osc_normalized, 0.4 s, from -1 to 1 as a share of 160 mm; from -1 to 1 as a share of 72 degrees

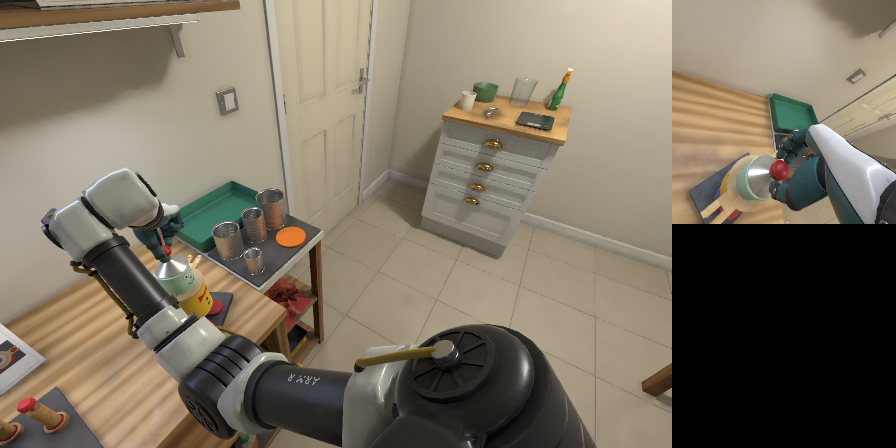R 620 -192 1060, -1 1 -100, 88 -47 -1, 32, tips 15 24 124, 24 70 125, 6 71 125, -10 40 63, -22 40 57. Base. Head -51 39. Camera 52 -69 1510, 48 -60 -64, -78 -63 1

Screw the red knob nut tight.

[-0.001, -0.004, 0.001, 0.001, -0.003, 0.607, 0.32, 0.000, 0.000, 0.000, 0.000, 0.000, 0.000, 0.000, 0.000, 0.000, 0.001, 0.001, 0.010, 0.000, 0.000, 0.000, 0.000, 0.000, 0.000, 0.000, 0.000]
